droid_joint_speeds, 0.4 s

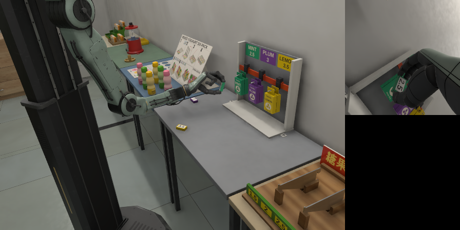R joints -82 13 65 61 52 -85, 352 605 133, 87 35 -35, 14 50 85, 42, tips 19 23 149, 31 84 150, 9 84 150, -13 52 67. Torso joints 720. Base. Camera 807 -652 715, -45 75 -48, 88 47 -10

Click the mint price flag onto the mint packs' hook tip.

[0.36, -0.14, 0.12, -1.20, -0.44, 0.58, 0.77, 0.000, 0.000, 0.000, 0.000, 0.000, 0.000, 0.000, 0.000, 0.000, 0.000, 0.000, 0.000, 0.000, 0.000, 0.000, 0.000]
